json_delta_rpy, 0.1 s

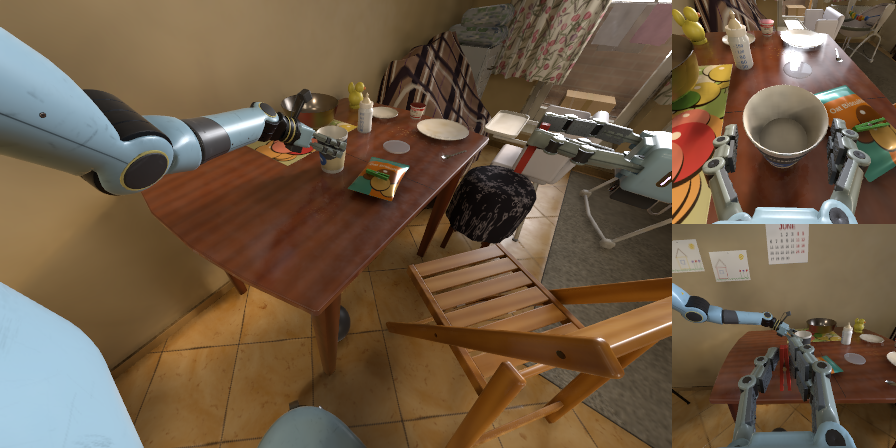R 551 45 282, 0 100 1, 100 0 -1, 14. L 644 508 88, 86 -16 -49, -18 -98 1, 102. Camera 135 53 424, 54 46 -71, 65 -76 0

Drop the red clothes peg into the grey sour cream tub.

{"right": {"grip": 0.00}, "left": {"position": {"x": 4.6, "y": -0.5, "z": -3.3}}}
